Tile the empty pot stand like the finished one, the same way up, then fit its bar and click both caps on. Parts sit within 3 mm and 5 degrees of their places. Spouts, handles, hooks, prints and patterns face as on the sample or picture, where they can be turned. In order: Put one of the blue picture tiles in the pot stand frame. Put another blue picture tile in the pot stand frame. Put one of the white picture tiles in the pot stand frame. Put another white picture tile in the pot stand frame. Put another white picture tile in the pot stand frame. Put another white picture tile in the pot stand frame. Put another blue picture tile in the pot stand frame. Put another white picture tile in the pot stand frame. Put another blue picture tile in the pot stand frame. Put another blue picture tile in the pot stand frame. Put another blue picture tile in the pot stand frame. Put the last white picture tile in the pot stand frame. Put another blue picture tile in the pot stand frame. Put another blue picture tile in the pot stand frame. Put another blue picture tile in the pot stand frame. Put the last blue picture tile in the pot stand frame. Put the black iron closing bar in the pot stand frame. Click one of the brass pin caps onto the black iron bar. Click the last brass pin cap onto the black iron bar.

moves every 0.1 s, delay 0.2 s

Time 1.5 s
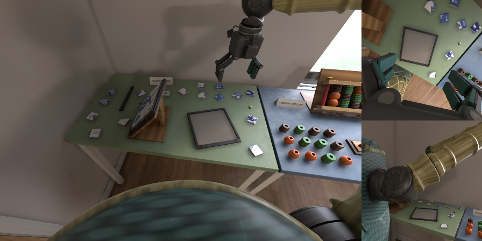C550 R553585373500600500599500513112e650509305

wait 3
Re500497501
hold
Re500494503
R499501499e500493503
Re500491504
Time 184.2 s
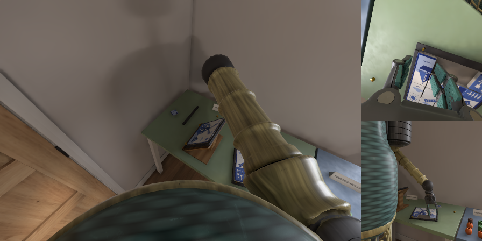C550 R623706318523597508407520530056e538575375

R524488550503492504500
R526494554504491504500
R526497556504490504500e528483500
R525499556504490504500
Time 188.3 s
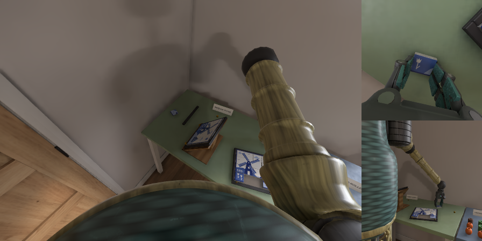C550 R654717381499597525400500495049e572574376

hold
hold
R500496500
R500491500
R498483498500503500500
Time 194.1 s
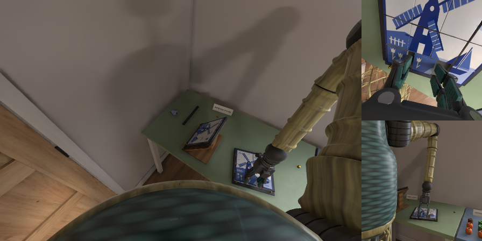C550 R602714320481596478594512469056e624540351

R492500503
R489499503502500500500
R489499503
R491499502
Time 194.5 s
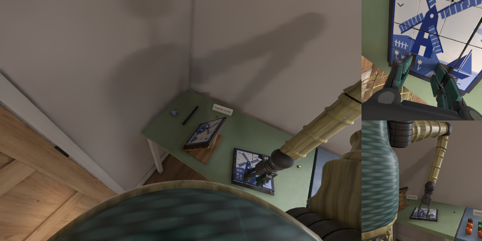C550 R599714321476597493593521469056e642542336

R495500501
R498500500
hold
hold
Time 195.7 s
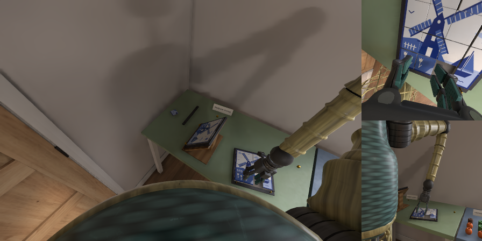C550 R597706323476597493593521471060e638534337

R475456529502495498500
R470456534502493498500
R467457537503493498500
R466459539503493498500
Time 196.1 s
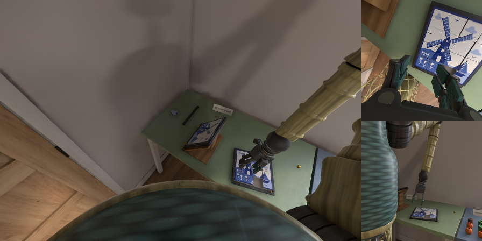C550 R587688335479598495596519478063e620513339

R466460540503492498500
R466461540503492498500
R465463541504493498500
R463465542504492498500
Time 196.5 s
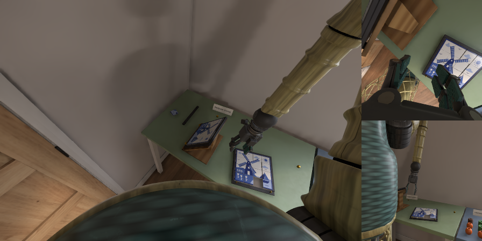C550 R574671352483599497598516490063e596495339

R462469543504492498500
R461473545504492499500
R461479546504492499500
R461485547504493499500
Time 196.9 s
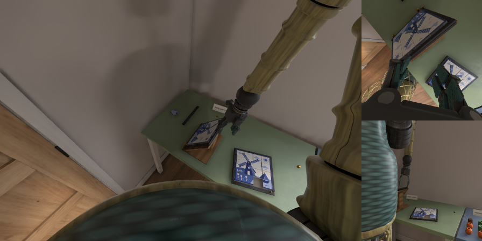C550 R560658369487599500599513501063e579487337

R460492548504493499500
R459499548504492499500e463512513
R458506548504492499500
R459512548505493499500
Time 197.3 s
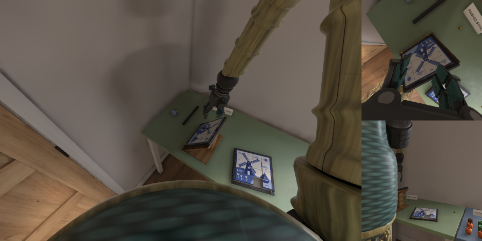C550 R541653392489599505598510515063e558487340

R461519547505493500500
R463525545505492500500
R465530543505492500500
R465534541505493500500
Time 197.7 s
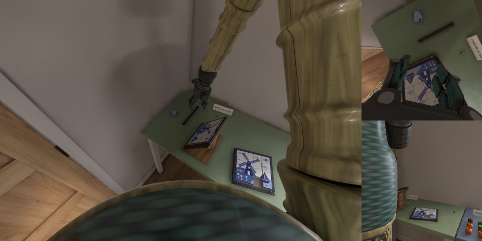C550 R525660413490599509596507526063e544499350

R466537540505493500500
R467539540505493500500
R468540540505493500500
R469540539506493500500
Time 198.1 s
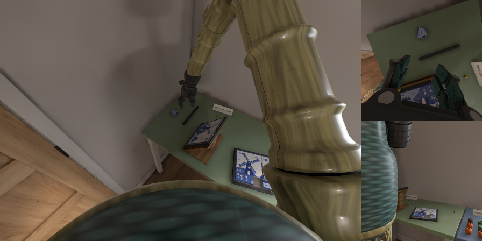C550 R512673429489599513593505536063e537513358

R470541537506493500500
R472542535505494500500
R476542530504495500500
R482540524504496501500
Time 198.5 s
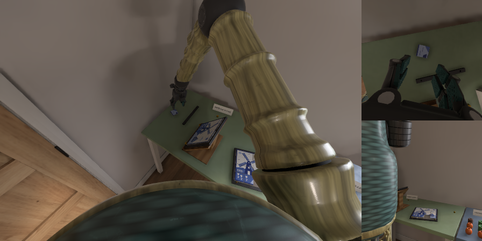C550 R498691445488598518589502546063e528535366

R489534516503497501500
R495526509
R499516504502500500500
R501509502
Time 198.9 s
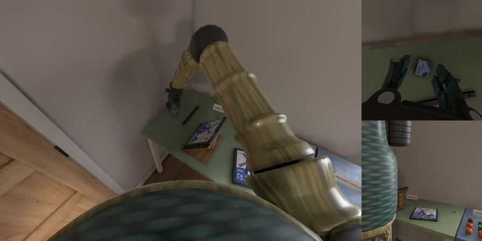C550 R490707455487597520586501551063e524559371

hold
hold
hold
R500500499
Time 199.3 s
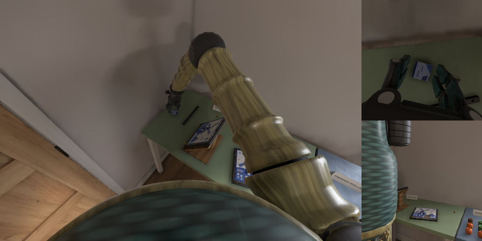C550 R491710456487597522586500550063e524561371

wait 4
R500500499
hold
hold
hold
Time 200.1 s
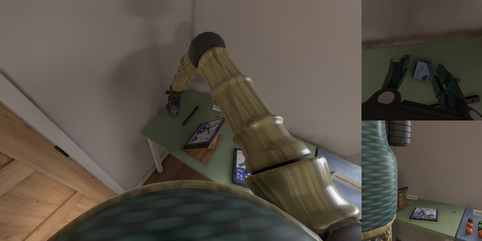C550 R491710455487597522586500550063e523561371

R500500500
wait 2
R502507501
R504515502500500499500
R503519501
R501517501500500500481
R501510500
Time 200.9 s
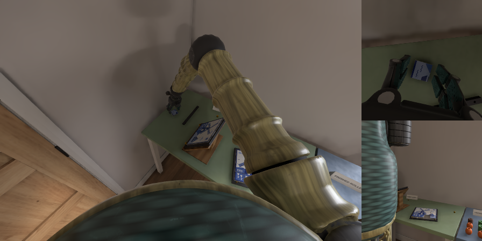C550 R492714456488597522586500550063e523566372

hold
hold
R500499500
R500499501500500500494
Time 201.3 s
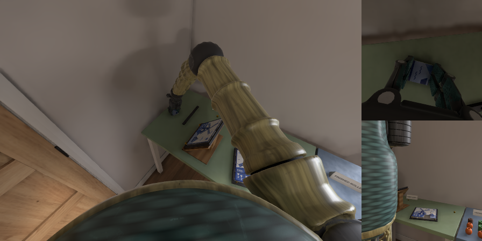C550 R492718456487597522586500550049e524568372

hold
hold
hold
R500496499
R500491499
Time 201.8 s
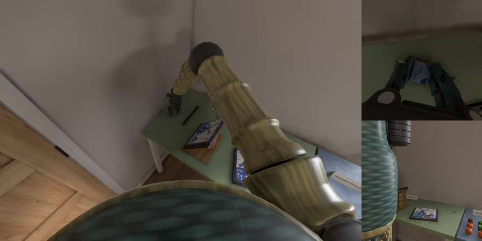C550 R492718456487597522586500550049e524569372

R501482498500499500500
R504472495
R509462490500498499500
R514455485499497499500
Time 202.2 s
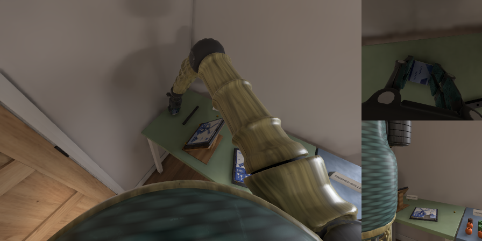C550 R493712455487597522586500551049e525561372

R520452477499496499500
R526453471498496499500
R530455466498495499500
R533457463498494500500
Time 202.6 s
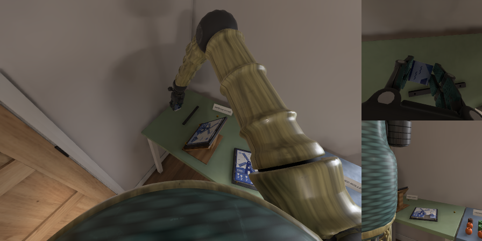C550 R499693447487597521584499555049e532538368

R534460462498493500500
R535461461498493499500
R535462460498494498500
R535463459498494498500
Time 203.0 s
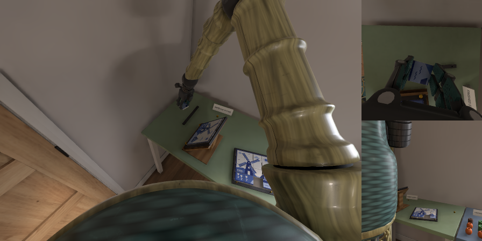C550 R512675431486597519578500562049e546515360

R536466458498493499500
R538470457498493499500
R540476456498494499500
R541481454498494499500
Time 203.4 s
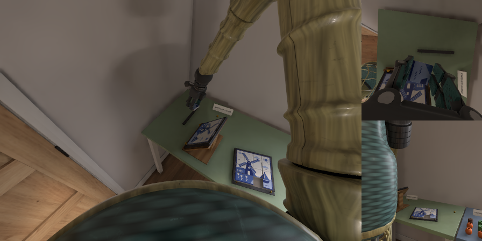C550 R527660413485598516572499570049e561497349

R541487452498493498500
R543493451498493498500
R543501451498493498500
R543507452498493499500
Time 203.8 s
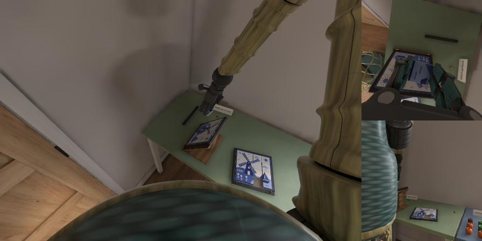C550 R542653396485598514566500575049e572489340

R542513452498494499500
R541518453499494498500
R540524454499493498500
R538528455499493498500
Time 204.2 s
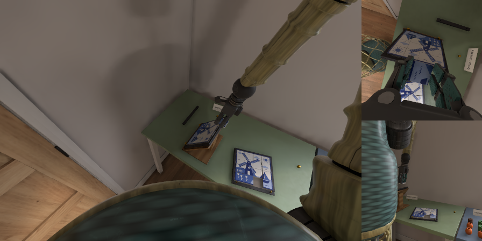C550 R561656372485598510557500582049e589486333

R537531457499494498500
R537533458499494498500
R536534458498494498500
R536534458499494498500
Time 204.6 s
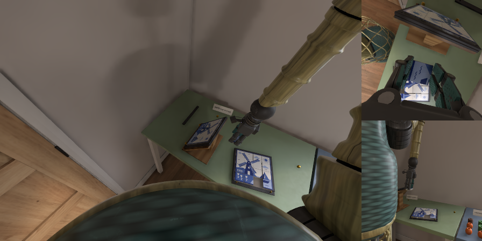C550 R577669353486599508548500588049e599494337

R536534458499493498500
R535534458499493498500e520537518
R534535460499494498500
R532536461499495498500
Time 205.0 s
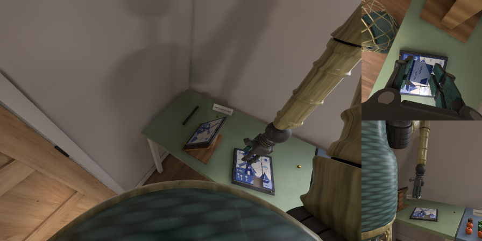C550 R593683335487599505539501592049e608509344

R528536466499495499500
R522534473500496499500
R516529481500497499500
R509522488500498499500
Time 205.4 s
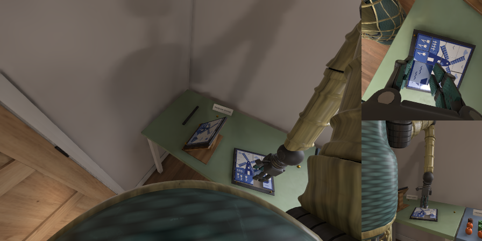C550 R604697321487599503533501594049e615524349

R503513495
R500507498
hold
hold
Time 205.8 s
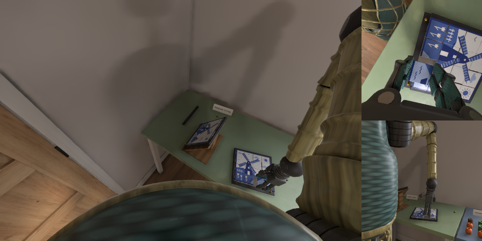C550 R609708315488599503530501595049e618537353

hold
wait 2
R499499501
hold
hold
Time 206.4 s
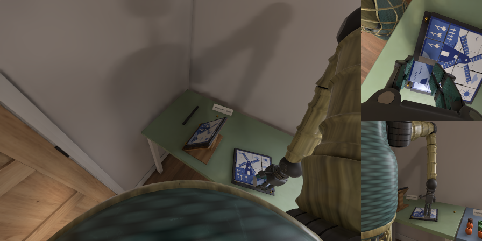C550 R609708315488599503530501595049e618538354

hold
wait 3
R497505498
R494510497
R495510498
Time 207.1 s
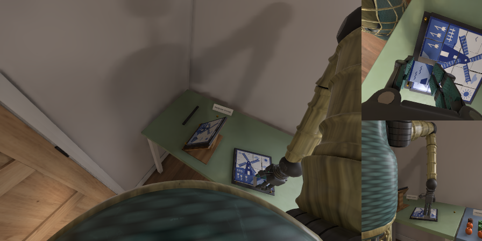C550 R608709315488599503530501595049e617539355

R496507500500500501500
R496504500
R496502500501500501500
R498503500502500505500
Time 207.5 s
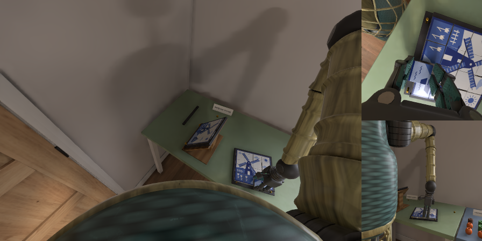C550 R607713315488599503530501595049e616543356

R501506499503500510500e553502468
R504506498503500510500e552503466
R503504499502500506510e535502475
R499501500501500502507e517500487
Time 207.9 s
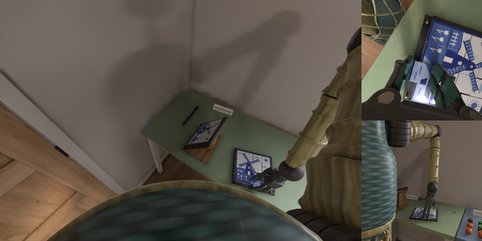C550 R607714314478597506530501595049e627544350

R498499500500500500500e506500495
Re501499499
R498498499501500500500
R499498498507501498500
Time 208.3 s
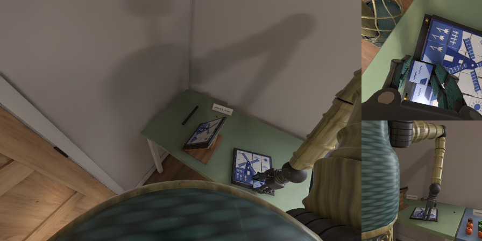C550 R606715314475597507530501595059e635544343

R501496498513503495500
R502498498512503489500
R502499499507501485500
R501500504502500488500
